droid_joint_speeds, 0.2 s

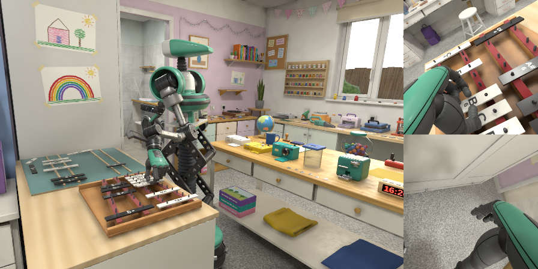R joints -15 8 0 138 0 -97 0, 316 -242 64, -24 -14 -96, 97 1 -24, 96, tips 15 -12 123, 21 106 124, 4 106 125, -13 107 122, -28 104 102. L joints -24 -3 89 112 1 -78 65, -114 668 44, 14 19 -97, 79 -61 0, 8, tips 18 -30 107, 18 -61 108, 7 -45 62, -10 -42 56, -22 -41 51. Torso joints 322. Base. Camera -570 1511 442, 28 -94 -20, -96 -29 3

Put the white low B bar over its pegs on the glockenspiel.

[0.00, 0.00, 0.00, 0.00, 0.00, 0.00, 0.00, 0.00, 0.000, 0.000, 0.000, 0.000, 0.000, 0.000, 0.000, 0.000, 0.000, 0.000, 0.000, 0.000, 0.000, 0.000, 0.000, 0.01, -0.01, -0.01, -0.03, -0.02, 0.04, 0.01, 1.00, -0.002, 0.007, 0.001, 0.001, -0.007, 0.004, 0.000, 0.000, 0.000, 0.000, 0.000, 0.000, 0.000, 0.000, 0.000, 0.000, 0.000, 0.000, 0.00]
